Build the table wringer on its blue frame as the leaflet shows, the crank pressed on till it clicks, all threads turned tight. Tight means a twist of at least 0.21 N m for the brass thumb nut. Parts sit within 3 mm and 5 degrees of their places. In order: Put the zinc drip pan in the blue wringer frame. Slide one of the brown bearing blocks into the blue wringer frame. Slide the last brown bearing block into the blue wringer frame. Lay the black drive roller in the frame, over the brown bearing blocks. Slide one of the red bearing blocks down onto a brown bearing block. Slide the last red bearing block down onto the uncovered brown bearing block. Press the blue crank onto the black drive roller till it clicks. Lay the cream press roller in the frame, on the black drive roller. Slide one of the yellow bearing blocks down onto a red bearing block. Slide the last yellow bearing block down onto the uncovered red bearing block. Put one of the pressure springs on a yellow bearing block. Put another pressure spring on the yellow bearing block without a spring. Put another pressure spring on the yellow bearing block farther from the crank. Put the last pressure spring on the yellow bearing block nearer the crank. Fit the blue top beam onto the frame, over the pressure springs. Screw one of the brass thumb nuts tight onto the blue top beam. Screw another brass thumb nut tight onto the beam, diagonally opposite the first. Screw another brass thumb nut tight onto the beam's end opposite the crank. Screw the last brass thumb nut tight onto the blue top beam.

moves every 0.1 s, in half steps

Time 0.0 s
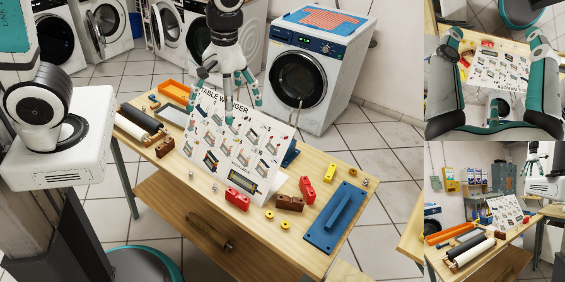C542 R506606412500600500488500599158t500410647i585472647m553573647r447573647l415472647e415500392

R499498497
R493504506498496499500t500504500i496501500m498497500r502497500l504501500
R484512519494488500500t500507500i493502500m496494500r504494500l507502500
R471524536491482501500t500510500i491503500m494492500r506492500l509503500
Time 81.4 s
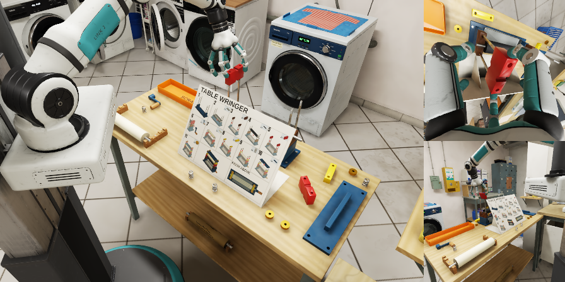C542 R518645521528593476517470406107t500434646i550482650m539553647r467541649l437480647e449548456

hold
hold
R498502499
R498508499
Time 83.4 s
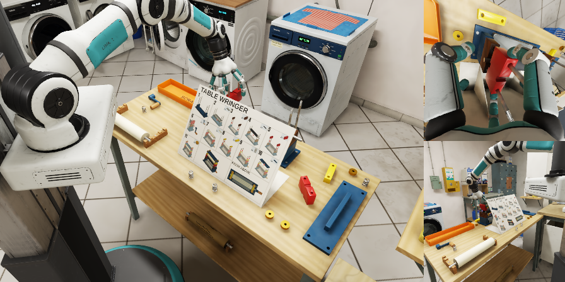C542 R518672522527593475517470406107t500434646i550482650m539553647r467541649l437480647e452564461

R497536497
R497520497
R499508497
hold
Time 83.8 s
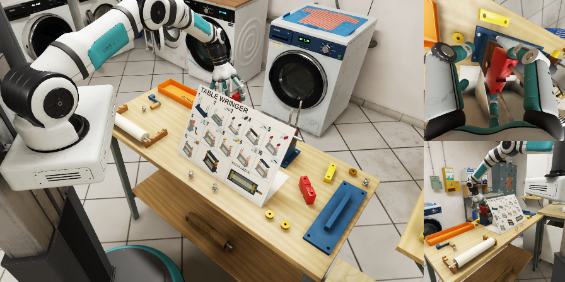C542 R518678522527593476517470406107t500434646i550482649m539553647r467542649l437480647e453567462

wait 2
Ri493504499r506495499
R497494497i498501500r502498500
R497480497i501500500r500500501
R499460497t500499500i501500500m501501500r500501500l499500500
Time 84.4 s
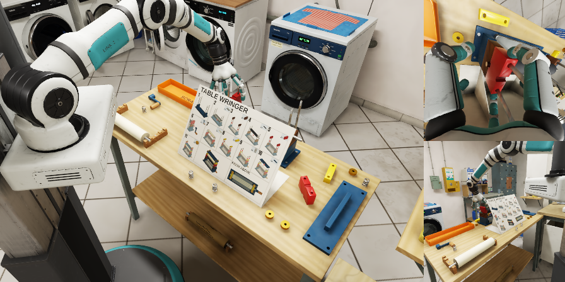C542 R518676522527593476517470406108t500434646i550482650m539553647r466542649l437480647e453566462

R499432497t500498500i501500500r500501500l498499500
R497408497i501500500m501502500
R497392497t500496500i504500499m503504500r498504499l496499500
R498386495t500498500i506499498r497507498
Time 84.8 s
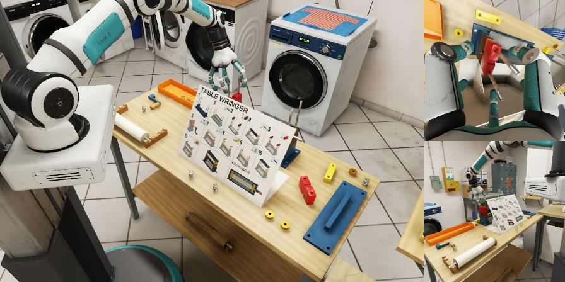C542 R518662522528593476518471406110t500433646i551482650m539554647r466543649l436479647e451555459

R498398478507504499500t500499500i507499498m501502500r495509498
R500414457515510495500t500502500i508498498m500500499r496508498l500500499
R501432429521512496500t500503500i507498499m499499500l502500500
R503446408525512497500i505499499m499498500l502501500
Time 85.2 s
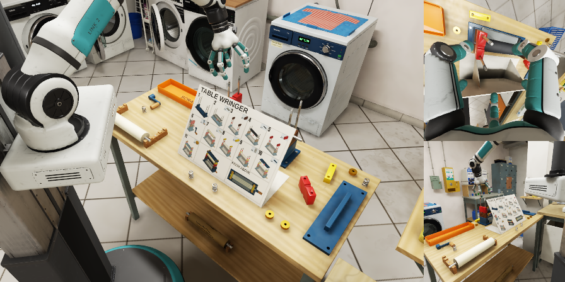C542 R518640513529594484512480403119t500432646i560480647m541556647r462553647l434479646e447535448

R504460389521506502500m498498500l502501500
R505474375515498506500m498497500l502501500
R508488367511490511500
R508494367506484513500
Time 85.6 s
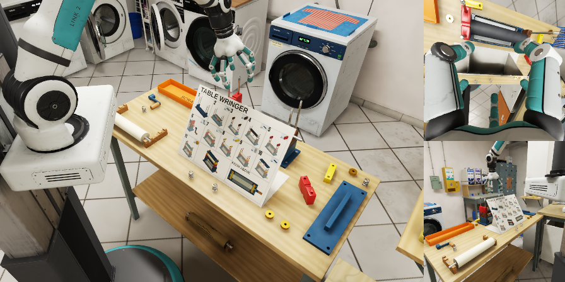C542 R520634488525597497513494401117t500434646i563479647m539554647r461554647l436479646e444518428

R506500367503480514500l501500500
R506504367500476515500
R507506365500478515500
R508506367500480515500
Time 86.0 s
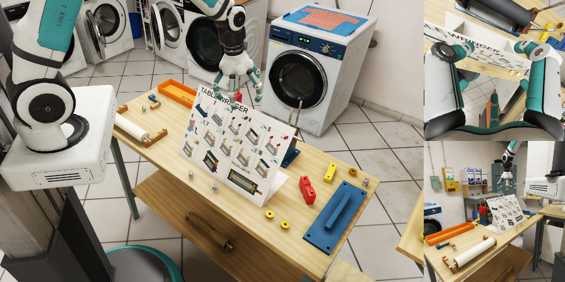C542 R522635459515599502529498404116t500434646i563479647m539553647r461554647l437479646e444512414

R508506367501484513500
R507504371499492513500
R506500384497502512500
R505498403495512511500
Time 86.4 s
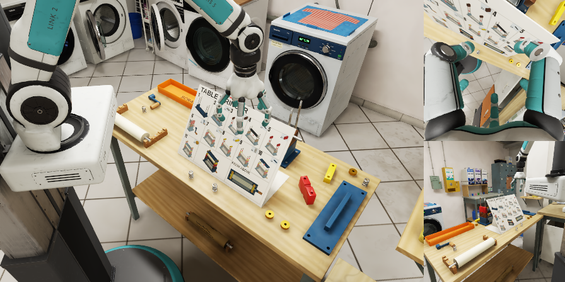C542 R523636435506600504536501407116t500434646i563479647m539553647r461554647l437479646e445510403

R503496428494518509500
R502496451496520505500
R500496472497516503500
hold
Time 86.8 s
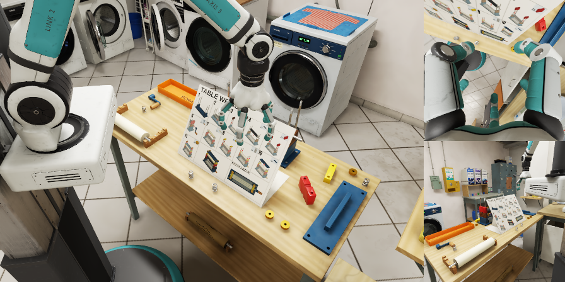C542 R524636420500600501522501403116t500434646i563479647m539553647r461554647l437479646e446510400

hold
hold
hold
hold
R499500497
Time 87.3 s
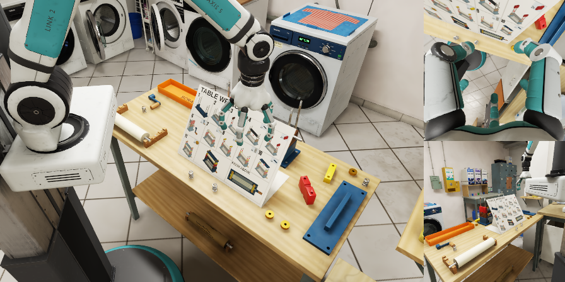C542 R524636420500600500522500402116t500434646i563479647m539553647r461554647l437479646e446510400

hold
hold
hold
B501499504
B505497513
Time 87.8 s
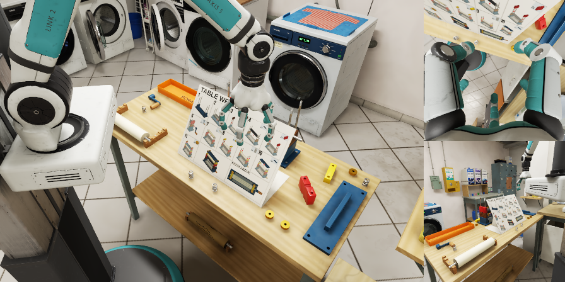C542 R524636420500600500522500402116t500434646i563479647m539553647r461554647l437479646e447510400

B509494525
B513492537
R499500497 B517489548
B520488557
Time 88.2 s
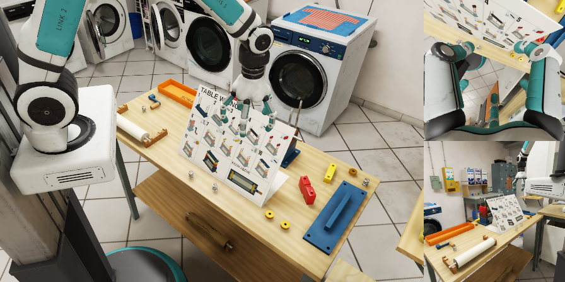C542 R526636432500600500532500405116t500434646i563479647m539553647r461554647l437479646e451510403

B523486565
B525485571
B526484575
B527485577
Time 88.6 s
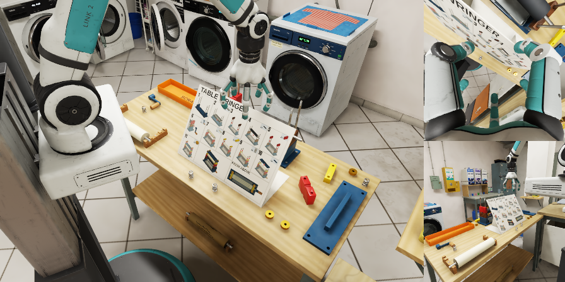C542 R525636455500600500552500414116t500434646i563479647m539553647r461554647l437479646e458510411

B527485577
B527485574
B525485570
B523486565
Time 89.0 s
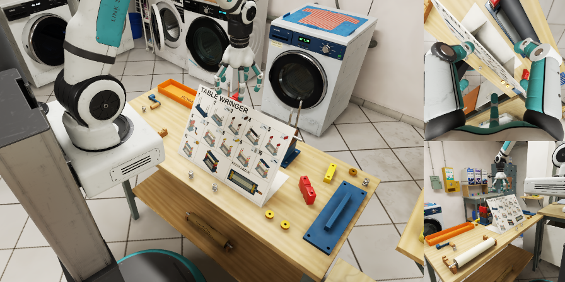C542 R519636479500600500570500428116t500434646i563479647m539553647r461554647l437479646e463510421

B520488557
B516490548
B512492537
B509494526
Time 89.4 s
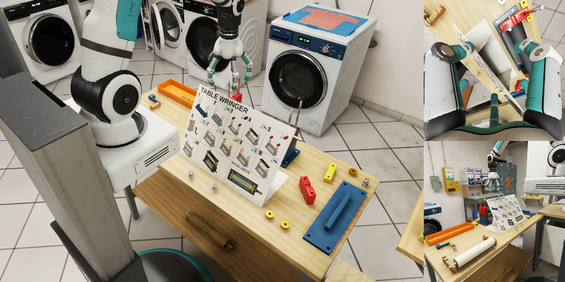C542 R512636493500600500580500439116t500434646i563479647m539553647r461554647l437479646e466510428

B505497514
hold
hold
hold
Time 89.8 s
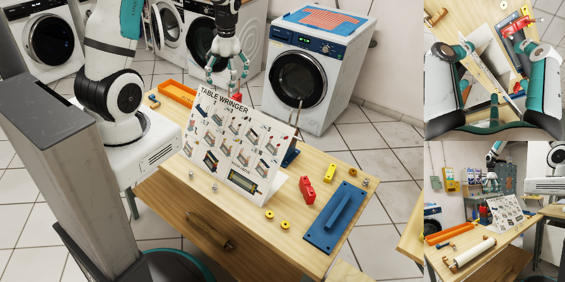C542 R511636495500600500581500441116t500434646i563479647m539553647r461554647l437479646e466510429

hold
hold
R516502487498486501500t500503500i497501500m498497500r502497500l504501500
R534504474497470504500t500507500i494502500m496495500r504494500l507502500
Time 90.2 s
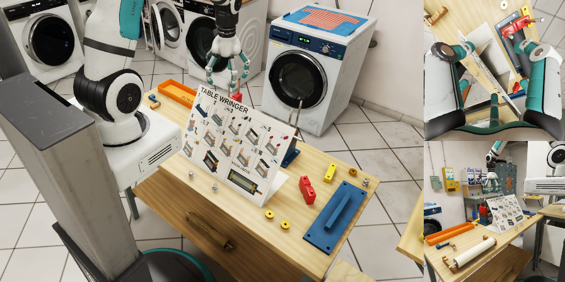C542 R512636495500600499583500445115t500434646i562480647m538553647r461553647l438480646e467510429

R555506462496454506500t500510500i491503500m494492500r506492500l510503500
R572508451495440507500t500510500i489504500m494491500r506491500l511504500
R584510445496430509500i489504500m493491500r507491500l511504500
R589510442496426511500t500506500i489504500m493490500r507491500l511504500
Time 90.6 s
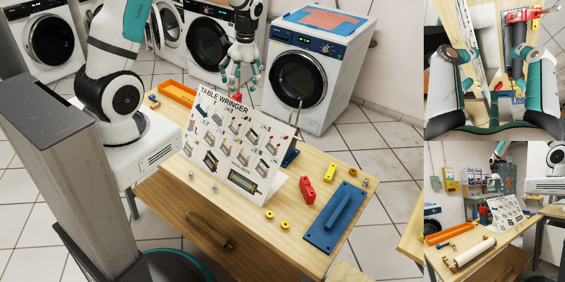C542 R524638487496600496597503477095t500445646i553483647m533545647r467545647l448483646e475513429

R595508439499424512500t500507500i489504500m493490500r507490500l511504500
R597508438502424513500t500510500i488504500m493490500r507490500l511504500
R598506437504422512500t500511500i495501500m497496500r503496500l505501500
R600504437504422513500t500510500i495501500m497496500r503496500l505501500
